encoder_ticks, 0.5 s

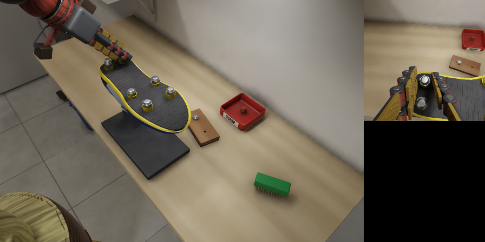R joints -22 -30 20 121 -10 34 16, 463 146 243, 58 13 -81, 22 -98 0, 27. Torso joints 41. Camera 255 -395 632, 39 54 -75, 81 -59 -1
1797,1711,2272,3419,1930,2434,2234,27,41

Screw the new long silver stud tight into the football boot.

1695,1732,2295,3376,1701,2541,2657,12,41
